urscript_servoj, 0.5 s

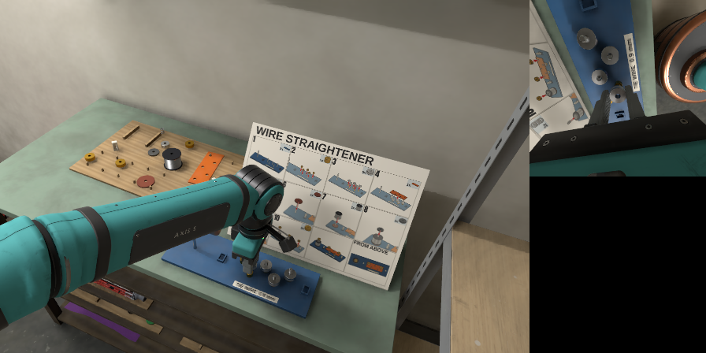R joints 43 -5 115 0 70 -111, 447 -359 62, 0 0 -100, -93 37 0, 27. Camera -41 -347 763, 74 -4 -67, 1 -100 7
servoj([0.7484, -0.0834, 2.0102, 0.0007, 1.2137, -1.9443])
rq_move(193)

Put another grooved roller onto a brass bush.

servoj([0.7482, -0.0765, 2.0309, 0.0006, 1.1860, -1.9442])
rq_move(214)
